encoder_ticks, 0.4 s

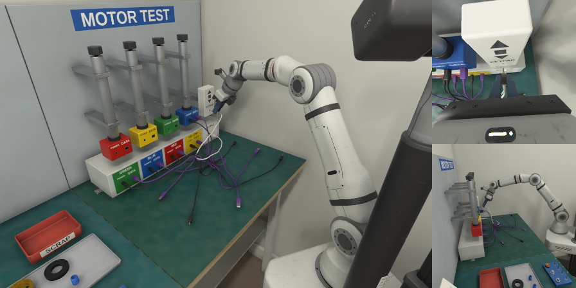R joints -8 33 70 17 49 -33, 769 154 177, 44 29 -85, 54 -84 0, 11. Torso joints 329. Base. Camera -269 484 616, 83 -26 -49, -30 -95 0
1953,2422,2847,2241,2606,1678,11,329,0,0,2048

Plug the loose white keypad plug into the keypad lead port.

1948,2439,2814,2229,2623,1692,0,329,0,0,2048
